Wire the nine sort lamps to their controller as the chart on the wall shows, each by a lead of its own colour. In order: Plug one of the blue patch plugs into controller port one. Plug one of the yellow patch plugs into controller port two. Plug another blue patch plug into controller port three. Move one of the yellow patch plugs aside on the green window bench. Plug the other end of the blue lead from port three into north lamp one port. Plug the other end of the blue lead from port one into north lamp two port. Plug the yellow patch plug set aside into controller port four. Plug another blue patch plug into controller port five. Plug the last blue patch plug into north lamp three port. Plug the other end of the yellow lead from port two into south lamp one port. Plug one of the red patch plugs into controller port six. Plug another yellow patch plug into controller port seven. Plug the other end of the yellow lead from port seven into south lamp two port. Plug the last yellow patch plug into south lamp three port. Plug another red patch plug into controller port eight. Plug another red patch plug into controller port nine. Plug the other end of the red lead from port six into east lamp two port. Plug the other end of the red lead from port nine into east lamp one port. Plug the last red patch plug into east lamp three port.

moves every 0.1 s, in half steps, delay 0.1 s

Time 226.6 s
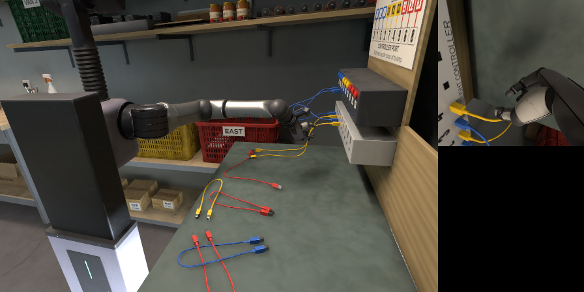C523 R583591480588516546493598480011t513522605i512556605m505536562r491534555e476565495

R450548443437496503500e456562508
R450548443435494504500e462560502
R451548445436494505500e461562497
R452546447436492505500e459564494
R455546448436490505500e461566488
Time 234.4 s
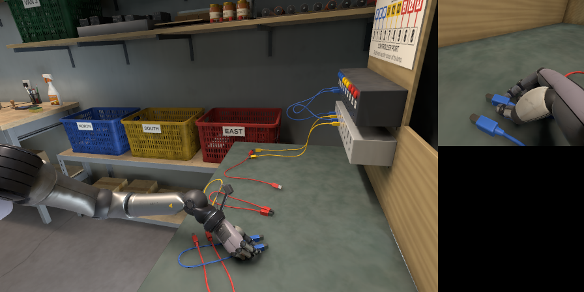C523 R513627375573567514518500402002t513527604i514548605m505536561r491534554e402606407

R500442500i502488496m500500497e510484513
R499460498t501512496i502489496r500500498
Rt501511496i502489496m500500497r500500498
R497492499t501510497i502490496r500500498
Rt501509497m500500497r500500498
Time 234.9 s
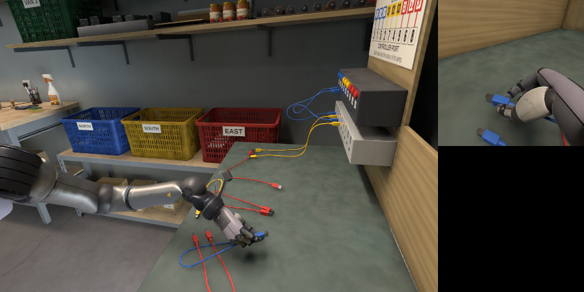C523 R513617375573567514519500402002t512527604i514548605m506537556r491534551e404603409

Ri501491497r500501498
Rt501510497i501490496m500500498r500501498
hold
Rt501511497i502489496m500501499r500501499
R496488505504502500500t501512497i502489496m500501499r500501499
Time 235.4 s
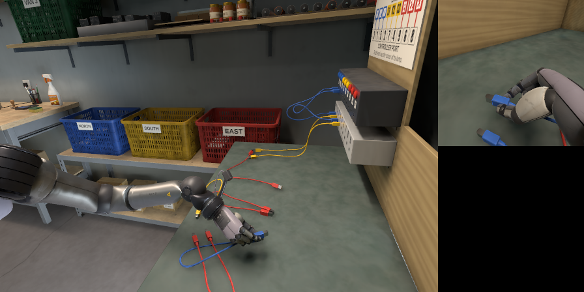C523 R513617375573567514518500402003t512527604i513548605m506537554r491535548e404603409

R492476510509504499500i502488495
R486454520520510498500r500501499
R481434527530514496500e502458538
R475414536541520494500i502489496e504442549
R471402541549522492500e504430554
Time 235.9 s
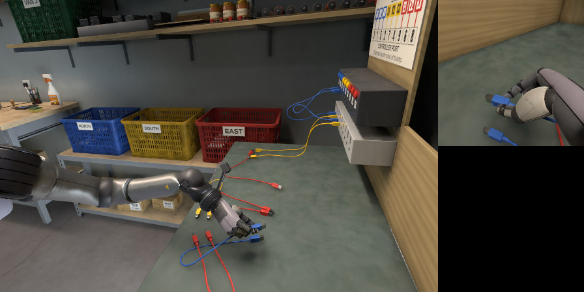C523 R511609378575564517513512402003t512527605i514547605m506538553r491536547e404597415

R468394544555524491500i502490497e501416557
R469390546559524490500e499412554
R468388547561524489500t502510497e498406548
R468388547561522489500t502508497i501490496e494406541
R466384545561520489500t502507498i500492497e489404537
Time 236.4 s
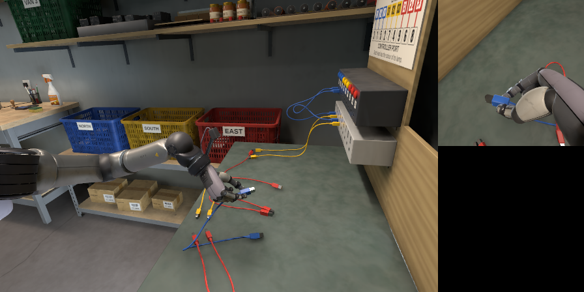C523 R505586388583549527499550414003t512527605i514548606m506538553r491536547e403578426

R465380544561520489500t502507498r500500501e490404529
R467376534559518490500t502509498m500500501e489402525
R468372524558516491500t502510497i502491497e496398516
R472368507556514492500e503396510
R474366495554514493500m500500499r500500499e505392501
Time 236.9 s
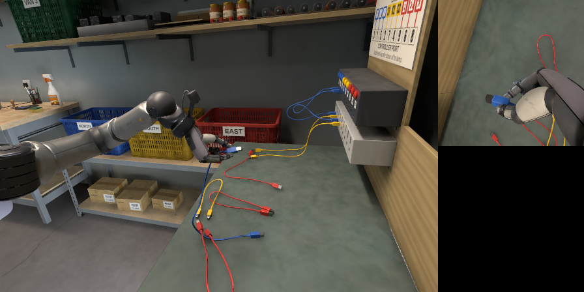C523 R498560396590530533494582444003t512527604i514548605m506538554r491536548e401557431

R475364485550514494500e514394492
R475364482548512495500e508392486
R474362480544512495500e508396479
R473366479542510496500e503396473
R467376475538510498500e483390468
